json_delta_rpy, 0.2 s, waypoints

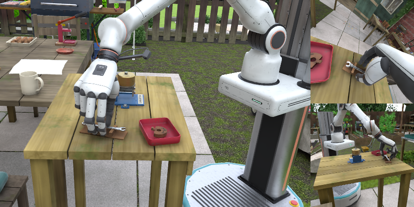R 786 19 30, 3 3 -100, 75 66 4, 40, tips 21 35 177, 34 97 178, 9 97 178, -14 57 94, -30 56 85. Base. Camera 1139 784 477, -53 -75 -40, -83 55 6

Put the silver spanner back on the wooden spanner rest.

{"arm": {"position": {"x": -0.7, "y": -0.8, "z": 8.9}, "thumb": {"thumb_x": 0.0, "thumb_y": -0.3, "thumb_z": 0.0}, "index": {"index_x": 0.0, "index_y": 0.1, "index_z": 0.0}, "middle": {"middle_x": 0.0, "middle_y": -0.5, "middle_z": 0.1}, "ring": {"ring_x": -0.1, "ring_y": 0.0, "ring_z": -0.4}, "little": {"little_x": -0.4, "little_y": -0.1, "little_z": -0.2}}}
